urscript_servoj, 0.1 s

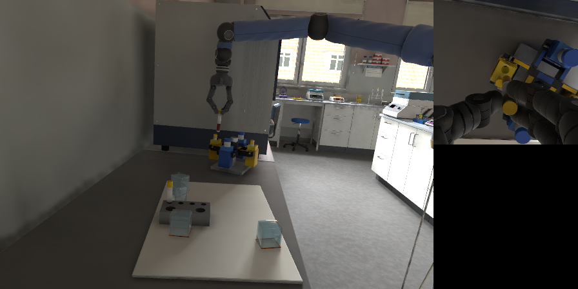R joints 114 54 -126 67 -79 19 -77, 838 -694 279, 1 0 -100, -100 5 -1, 4, tips 0 -14 177, 15 10 177, -15 16 178. Torso joints 821. Base. Camera 935 780 463, -6 -97 -24, -100 5 7
servoj([1.9834, 0.9457, -2.2035, 1.1701, -1.3854, 0.3262, -1.3410])
rq_move(248)
set_thumb([0.000, -0.014, 0.177])
set_index([0.015, 0.010, 0.177])
set_middle([-0.015, 0.016, 0.178])
set_torso([0.821])
set_base([0.000, 0.000, 0.0000])

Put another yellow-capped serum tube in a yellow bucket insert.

servoj([1.9578, 0.9546, -2.2043, 1.1609, -1.3615, 0.3137, -1.3454])
rq_move(255)
set_thumb([0.000, -0.010, 0.175])
set_index([0.015, 0.009, 0.177])
set_middle([-0.015, 0.011, 0.177])
set_base([0.000, 0.000, -0.0004])
